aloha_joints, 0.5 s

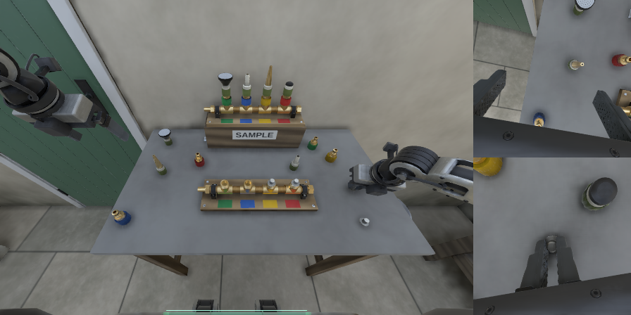R joints 34 78 -59 112 -125 59 55, 404 -392 24, 32 -8 -94, -25 -97 0, 12. L joints 43 69 -26 119 -107 98 37, 426 340 223, 34 0 -94, -1 -100 0, 110. Torso joints 474. Base. Head 0 49. Camera 118 0 494, 66 0 -75, 0 -100 0
[0.744, 1.209, -0.455, 2.085, -1.876, 1.702, 0.639, 1.00, 0.593, 1.365, -1.035, 1.951, -2.190, 1.034, 0.958, 0.11, 0.474, 0.000, 0.000, 0.000, 0.000, 0.855]

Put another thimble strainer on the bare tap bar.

[0.745, 1.209, -0.455, 2.084, -1.876, 1.702, 0.639, 1.00, 0.705, 1.436, -0.934, 2.117, -2.039, 1.218, 0.909, 0.09, 0.474, 0.000, 0.000, 0.000, -0.001, 0.854]
